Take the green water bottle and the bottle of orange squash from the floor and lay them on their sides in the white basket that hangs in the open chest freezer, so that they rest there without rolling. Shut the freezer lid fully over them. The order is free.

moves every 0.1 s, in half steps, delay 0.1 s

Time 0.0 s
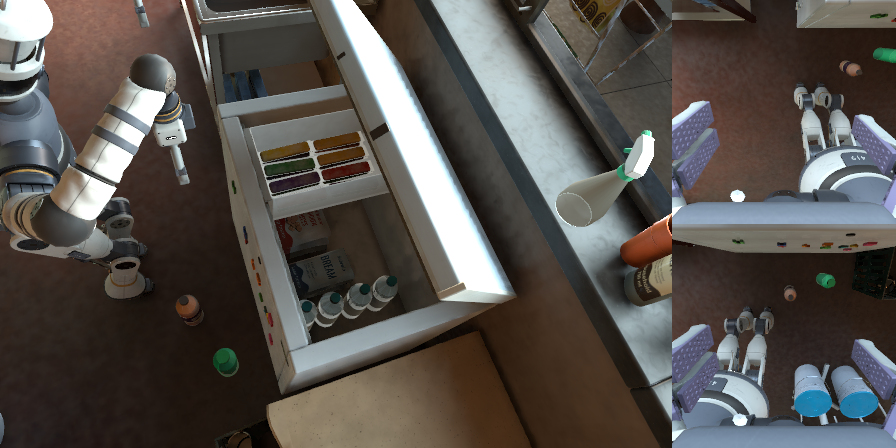C564 R446701380500600500533500406120e415672327 L409701483500600500533500406120e352672506

hold
R508514500503502505500
R520534501509504511500
R535558501518506519500
R544576499524510525500
R544584497525512530500
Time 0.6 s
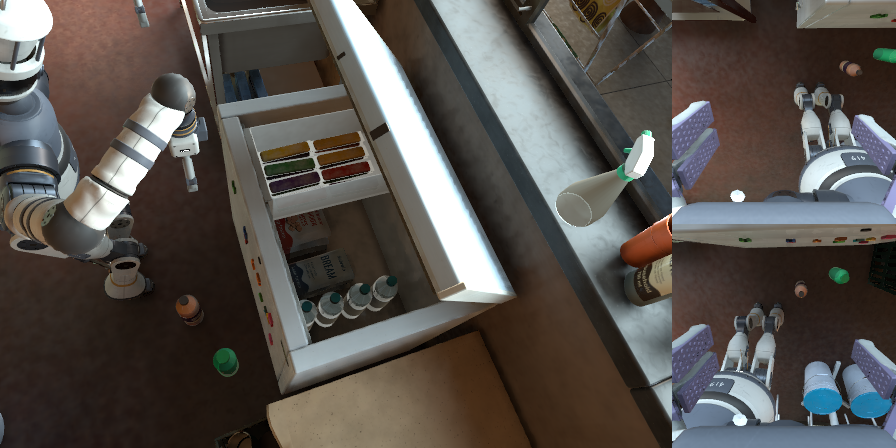C564 R451709380491599508529510405120e418675325 L409701483500600500533500406120e352672506

R543588495527514530500
R538586491528514528500
R535586487528516526500e526572464
R529582483528516526500
R525580478526518526500
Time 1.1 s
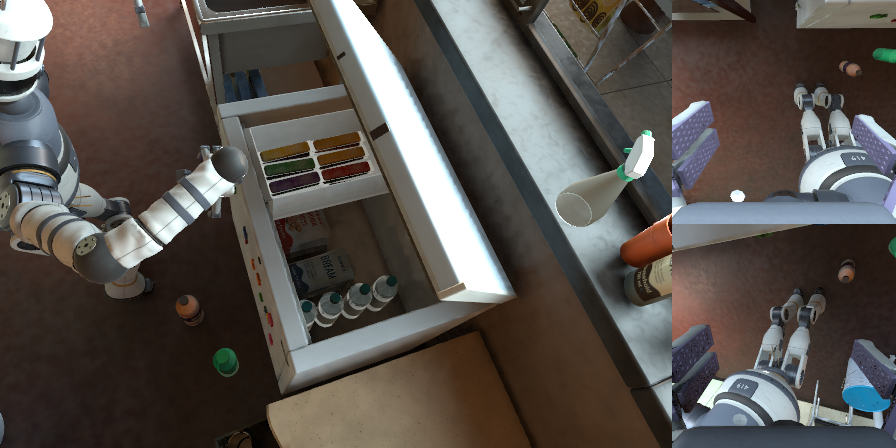C564 R461730378470590533512538408120e426690318 L409701483500600500533500406120e352672506

R519578474527520524500
R516576471527522524500
R511572468527524524500
R507570465525524523500
R504568462523524523500
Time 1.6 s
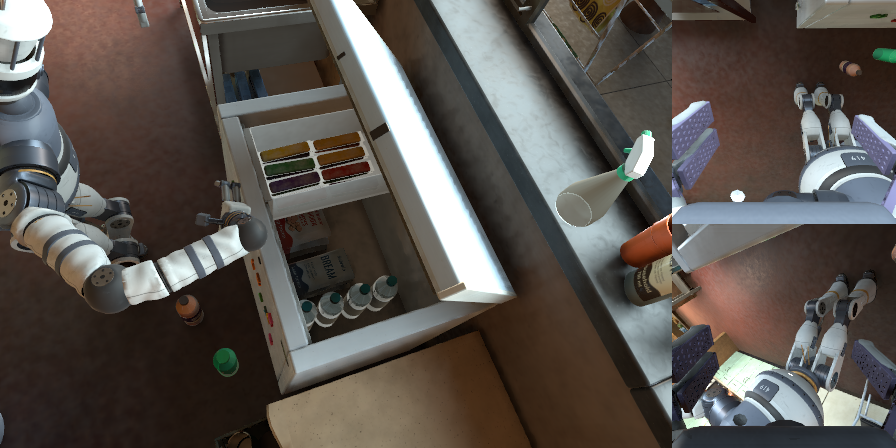C564 R465751370461569561484560421120e426709307 L409701483500600500533500406120e352672506

R503566459523526523500
R501564459523528521500
R496562460521528520500
R494560459519530522500
R493560457519530522500
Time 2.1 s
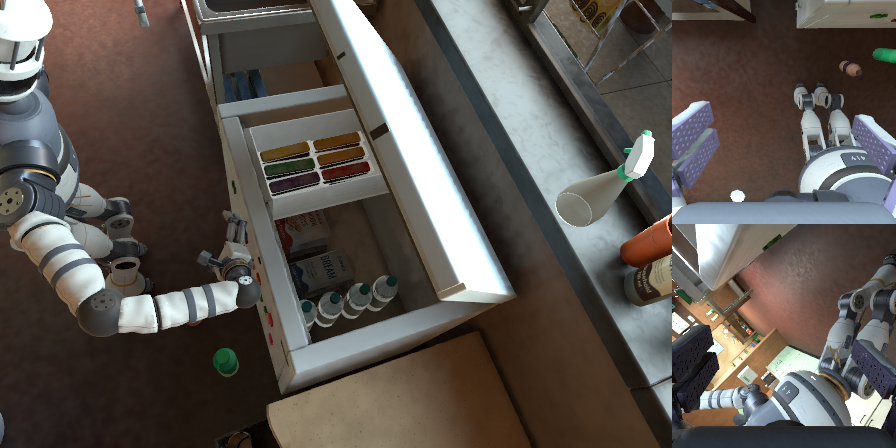C564 R464767360467548581456568441120e420720299 L409701483500600500533500406120e352672506

R493560457517532521500
R493558459518532519500
R492556461516532519500
R492556461513534520500
R492554461511536520500
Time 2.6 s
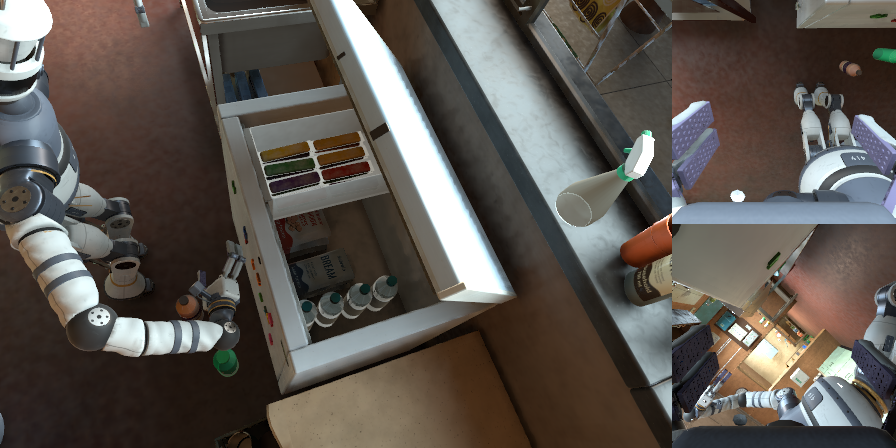C564 R462780351482532593434566464120e415726295 L409701483500600500533500406120e352672506

R491554462511536520500
R491552462509536519500
R493554463509536519500
R493552465507536519500
R492552467507536521500
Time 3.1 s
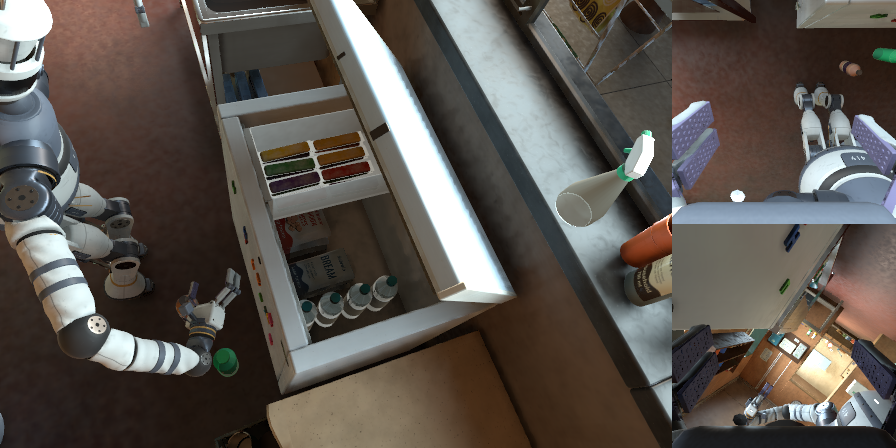C564 R460793341507521597417555494120e410731292 L409701483500600500533500406120e352672506

R492550467507536521500
R493550465505536520500
R492552467505536520500
R492552467505536520500
R492552469504538518500
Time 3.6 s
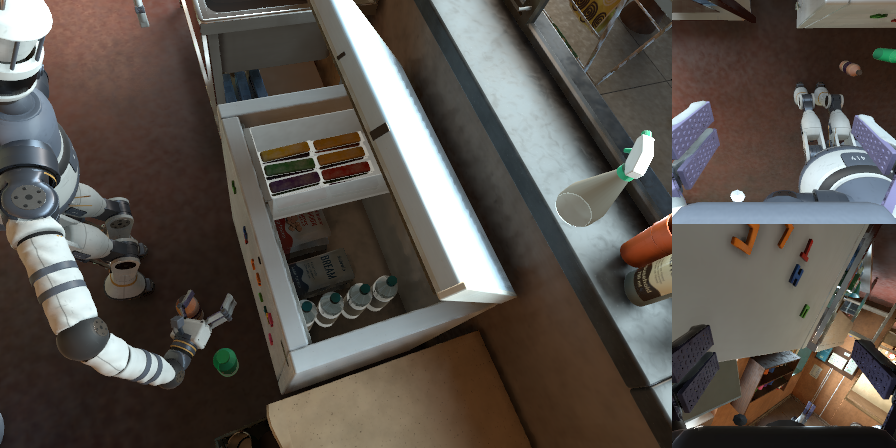C564 R458805333533519592411540524120e408735291 L409701483500600500533500406120e352672506

R492550469503538519500
R491552471503538519500
R491552471503536519500
R491554471501538519500
R491554471501538519500
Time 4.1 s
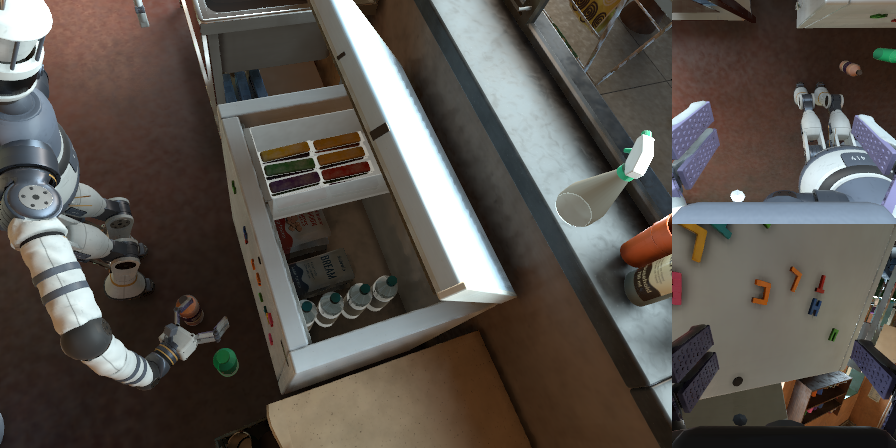C564 R456818326557523579418524552120e408740292 L409701483500600500533500406120e352672506

R489554472501538519500
R489556472502538517500
R488556474502538517500
R488556476502538517500
R486556475501538519500
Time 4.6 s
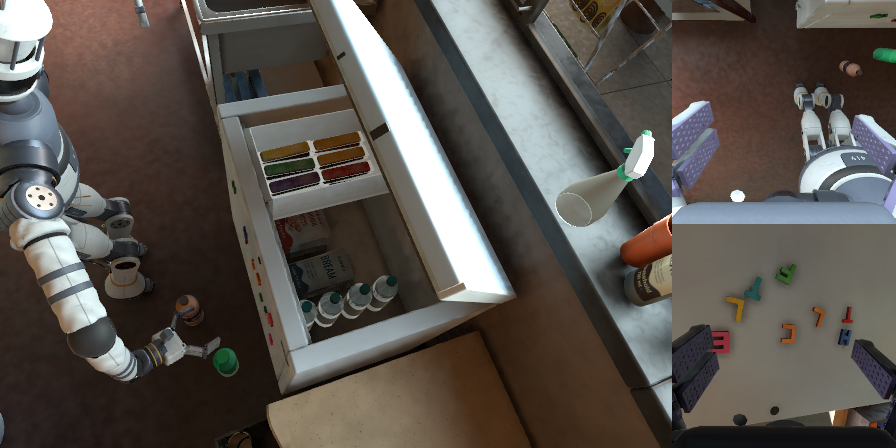C564 R453832319576531558437512577120e408746294 L409701483500600500533500406120e352672506

R485556477501540519500
R483558477502540517500
R483558479500538516500
R481558478500538516500
R480556480500540516500
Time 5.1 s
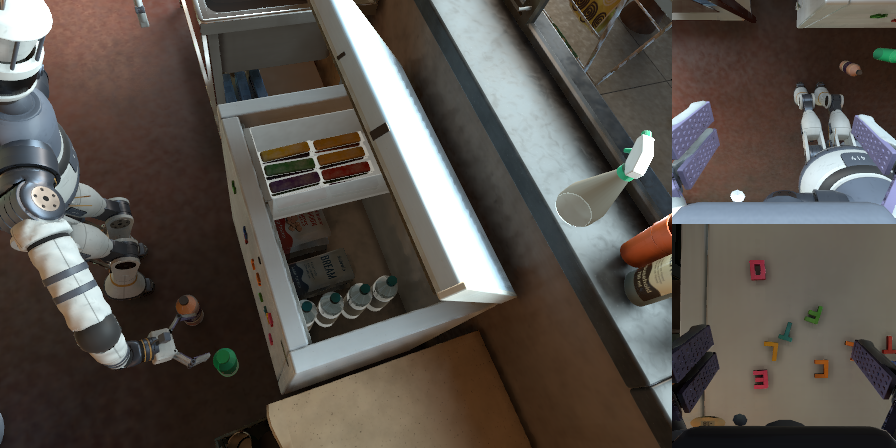C564 R449846313585542532464503593120e408754297 L409701483500600500533500406120e352672506

R478558482500540516500
R480556482500540516500
R481550485498536514500
R482540489499530510500
R489524495500520506500
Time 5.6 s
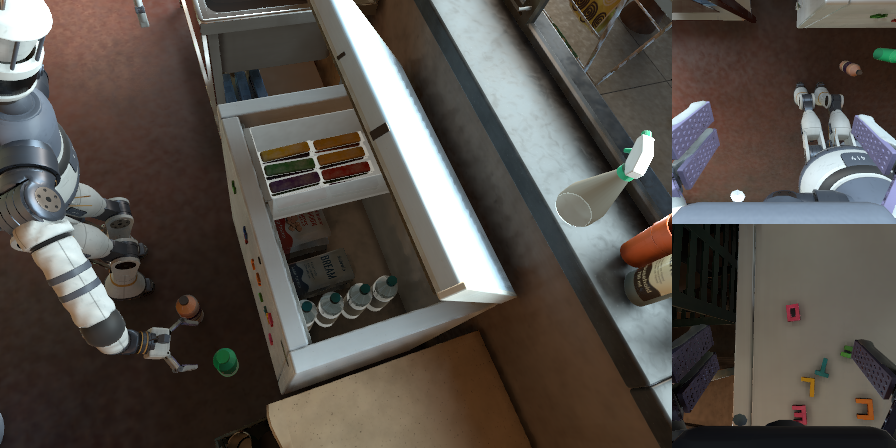C564 R444859308585552504495500600120e407762302 L409701483500600500533500406120e352672506

R497510497
hold
hold
hold
hold
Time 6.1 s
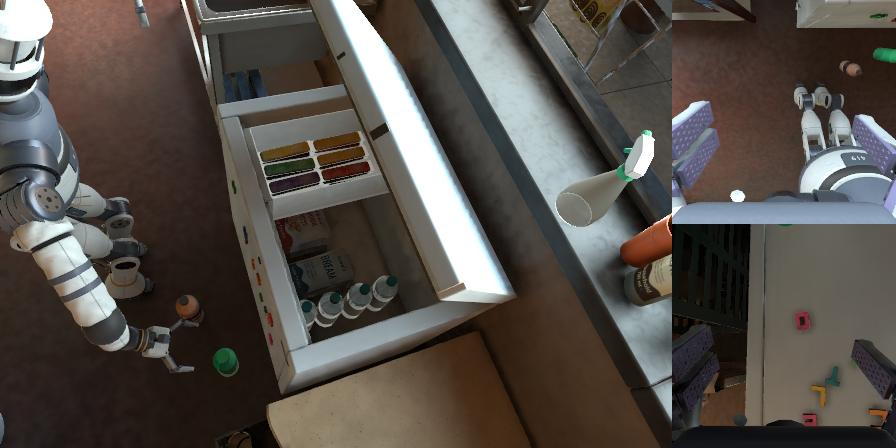C564 R443861307584554499501500600120e407764303 L409701483500600500533500406120e352672506

R500502500 L500502500
R498508499499500502500e499504496 L502508501e505510503
R494518498e501514496 L504518501499500502500e512524509
R492528498499500502500e505526497 L504530501e521542516
R496534499499500502500e511536499 L502538501499500502500e524556519
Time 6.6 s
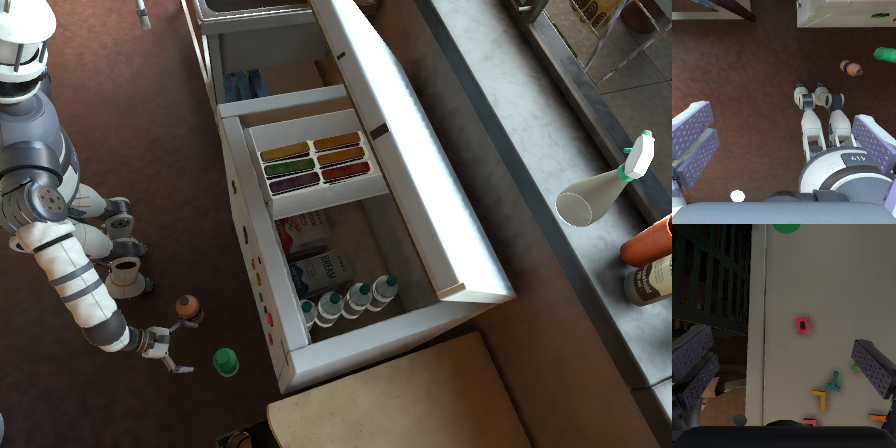C564 R442864307583555499501500600120e407765303 L410704484499600500533500406120e353674507

R498542499e513544499 L504548501499500502500e527568522
R498550499e510552503 L511570505496500507500e532574521
R502554501e507558506 L519588507495500511500e534574520
R502550501e507556506 L521590508494500513500e531568515
R504546501e507550504 L517578507497500512500e528562510
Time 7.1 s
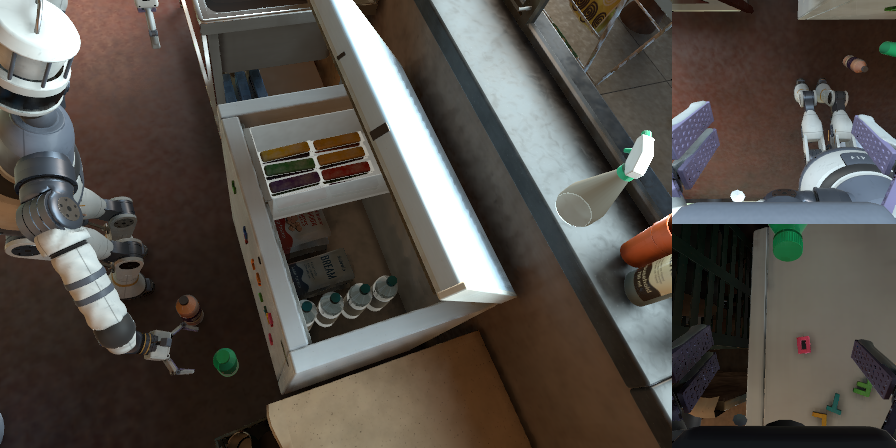C564 R441876307583556499501500600120e409777303 L412720484494600498533500406120e360690512

R500538500e506544500 L513564506498500508500e523556506
R502540501e504544499 L511564505498500508500e519554505
R502542501e504546501 L511564505496500507500e517554507
R502542501501500498500e503546503 L510562503497500505500e517554507
R501540502e504544501 L510556503498500506500e515552504
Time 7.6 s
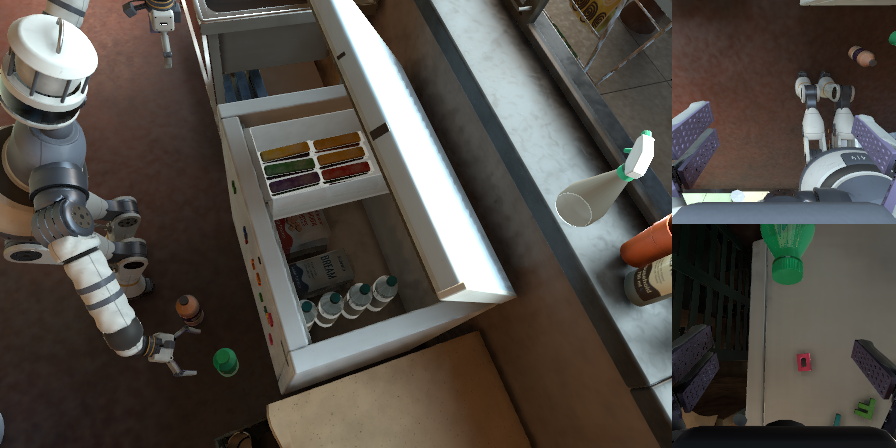C564 R441887307583556499502500600120e411788304 L416738486487599495533500406120e366705514

R501542502e504546501 L508558502498500506500e515552504
R502546501e503548503 L509562505498500506500e515554506
R502546501e503548503 L509560505498500506500e515552506
R500542500e503544503 L508554502498500506500e514550504
R500544500e503546503 L508556502498500506500e513550506
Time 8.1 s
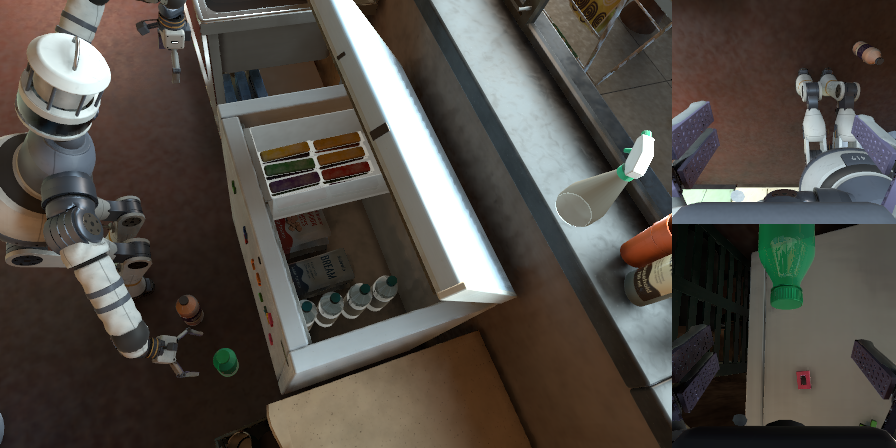C564 R442897307583555499502500600120e411799304 L418752487482598494533500406120e370718516

R500544500e503546503 L508556502e513550506
R502546501e503546503 L509560505497500505500e513552506
R500546500e503548503 L509560505497500505500e515552506
R500546500e505548503 L511562505498500506500e517554507
R500544500e505546503 L510560503498500506500e517552505
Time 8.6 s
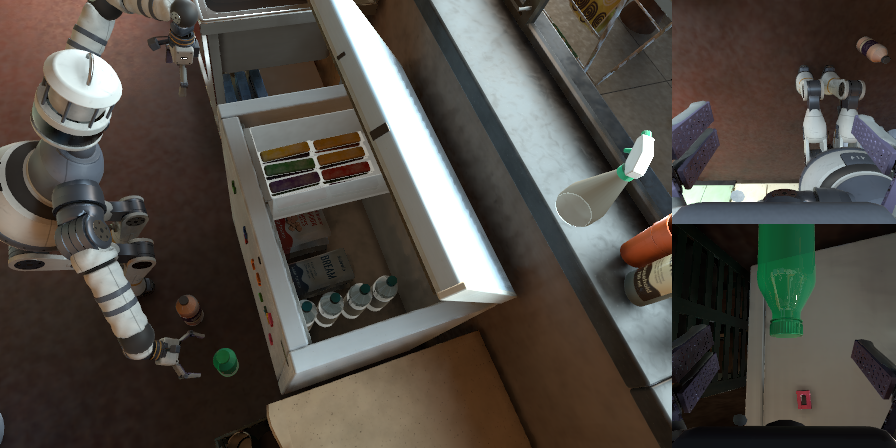C564 R442909307583555499501500600120e412811305 L420767487477597492533500406120e373730517

R502544501e506546502 L510558503e515552504
R502544501e506546502 L512560503498500506500e517554507
R500544500e506546502 L511560505498500506500e517556507
R500544500e506546502 L511562505498500506500e519556507
R502544501e508548502 L511564505497500505500e517556507
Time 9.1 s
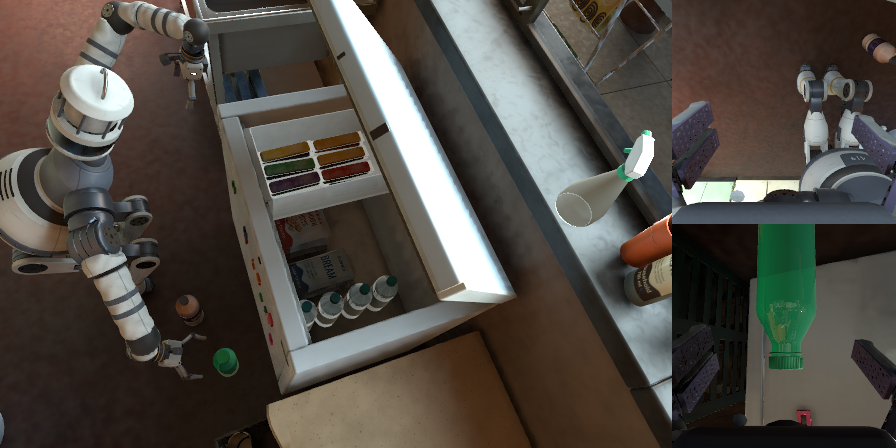C564 R442920307583555499501500600120e414822306 L423781488473596491533500406120e378744518

R502540501e508546500 L512562503497500505500e517556507
R502536501501500498500e509540496 L512554503e517554505
R502526501e510534494 L508542502499500504500e515548504
R502518501e509522496 L504528501e512532503
R502506501 L502514501
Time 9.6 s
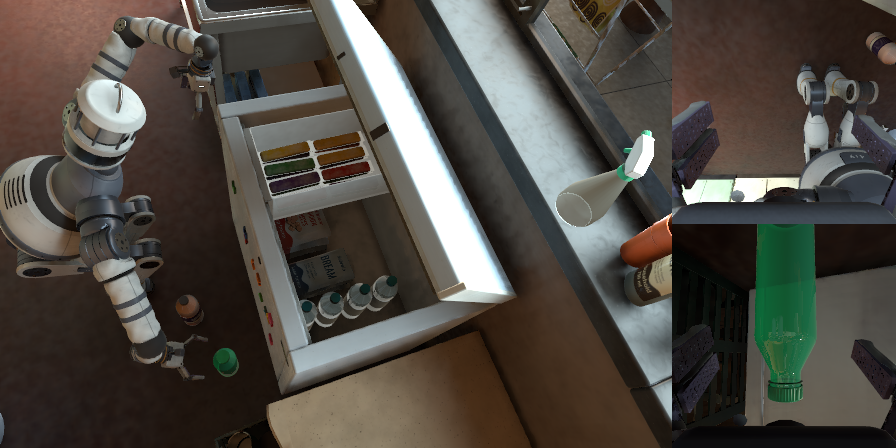C564 R443928307584555499502500600120e416832305 L425795489469594489533500406120e382757519

R500502500
hold
hold
hold
R520518501
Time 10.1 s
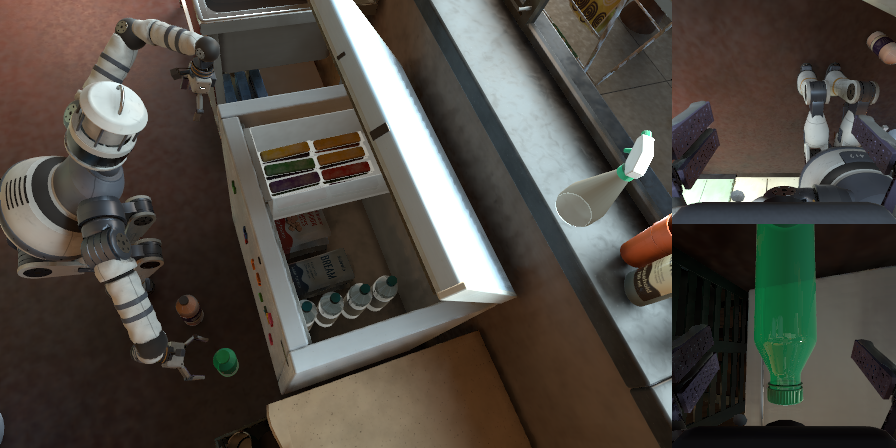C564 R443928307584554499502500600120e417833305 L425795489469594489533500406120e382759519

R543536503
R564550503
R568554502
R564550501
R551542501
